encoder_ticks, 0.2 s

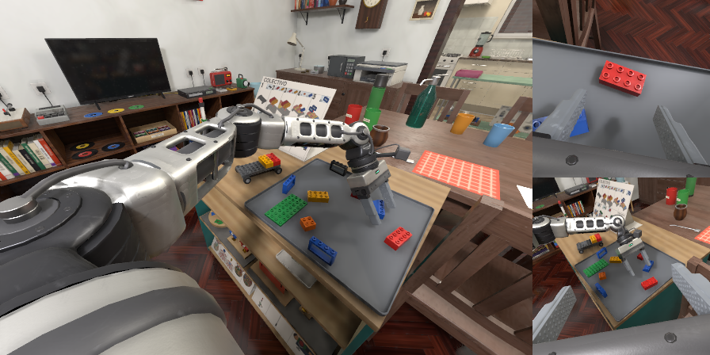R joints 65 67 -15 136 -74 66 13, 340 -135 380, 51 77 -38, 85 -53 4, 110. L joints 87 32 -98 62 -50 66 -75, 560 107 67, -4 -63 -78, -100 6 0, 77. Torso joints 321. Base. Head 46 36. Camera 101 63 430, 56 58 -59, 72 -70 0
2793,2809,1873,3590,1210,2801,2195,110,3036,2411,934,2753,1482,2797,1194,77,321,0,0,2048,2571,2458

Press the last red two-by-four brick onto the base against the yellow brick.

2793,2809,1873,3590,1211,2801,2195,110,3025,2341,946,2688,1485,2838,1147,77,321,0,0,2048,2571,2457
